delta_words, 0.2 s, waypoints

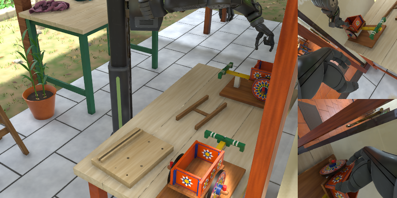R 546 667 1490, -13 93 -35, 95 2 -30, 33, tips 12 8 105, 12 71 105, 6 36 62, -8 34 55, -19 34 48. L 411 618 1788, 0 100 0, -60 0 80, 42, tips 13 -12 104, 20 -66 105, 5 -66 105, -9 -34 55, -18 -33 50. Base. Camera 872, 0 54 84, 100 0 0

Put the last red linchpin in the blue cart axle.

R left 10 up 10 away 4 tipaway 0 open 1t500499500i500500500m500500500r500500501l501500501 L down 1 near 1 tipaway 0 open 1m500499500r500500500l500500499
